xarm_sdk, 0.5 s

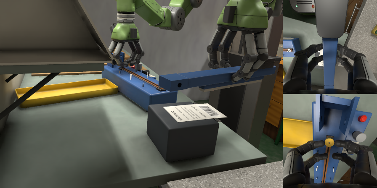R 520 -18 76, 0 3 -100, -99 -15 0, 21, tips 18 -19 130, 18 18 129, -18 13 128, -18 -13 128. L 483 396 160, 0 0 -100, 1 100 0, 29, tips 19 22 146, 18 -23 146, -18 -23 146, -18 22 146. Base. Camera 926 731 292, -50 -79 -35, -85 52 5
right.set_servo_cartesian([519.9, -17.9, 76.2, -180.0, 2.0, -81.3])
right.set_gripper_position(142)
right.move_thumb(18.5, -18.8, 130.0)
right.move_index(18.4, 18.2, 129.3)
right.move_middle(-18.4, 13.0, 128.2)
right.move_ring(-18.4, -12.6, 128.3)
left.set_servo_cartesian([482.8, 395.8, 159.6, -179.9, 0.0, 179.6])
left.set_gripper_position(195)
left.move_thumb(19.0, 22.2, 145.8)
left.move_index(18.4, -22.6, 145.6)
left.move_middle(-18.4, -22.5, 145.6)
left.move_ring(-18.4, 22.3, 145.8)
base.move(0.0, 0.0, 0.0)

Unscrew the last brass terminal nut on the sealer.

right.set_servo_cartesian([527.5, -19.0, 76.9, -180.0, 2.0, -106.2])
right.set_gripper_position(102)
right.move_thumb(18.5, -14.0, 129.3)
right.move_index(18.4, 14.7, 128.4)
right.move_middle(-18.4, 11.5, 128.9)
right.move_ring(-18.4, -11.5, 129.2)
left.set_servo_cartesian([483.0, 395.6, 160.8, -179.9, 0.1, 179.6])
left.set_gripper_position(96)
left.move_thumb(19.0, -10.7, 128.8)
left.move_index(17.4, 22.5, 118.6)
left.move_middle(-19.4, 23.3, 117.6)
left.move_ring(-19.4, -23.7, 116.9)
base.move(0.1, 0.0, 0.0)
